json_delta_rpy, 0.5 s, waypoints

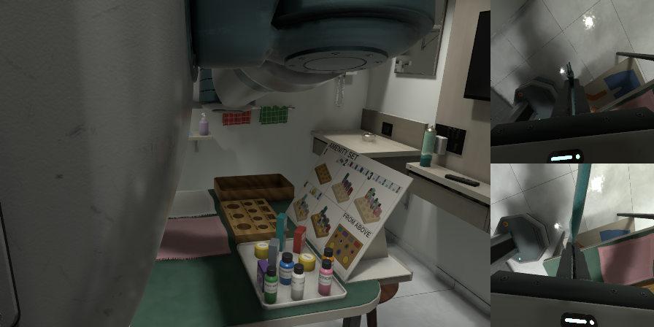R 588 136 210, 1 0 -100, 95 -30 1, 4. L 649 326 210, 0 0 -100, 95 -30 0, 9. Base. Camera -161 -164 525, 96 -8 -28, -8 -100 2

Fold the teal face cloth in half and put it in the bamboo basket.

{"right": {"position": {"x": 0.3, "y": 0.0, "z": -0.2}, "rotation": {"roll": 0.0, "pitch": 0.0, "yaw": -0.2}, "grip": 0.00}, "left": {"position": {"x": -0.1, "y": -0.2, "z": -0.4}, "grip": 0.05}, "base": {"forward": 10.8, "left": 106.3, "turn_left": -13.8}}
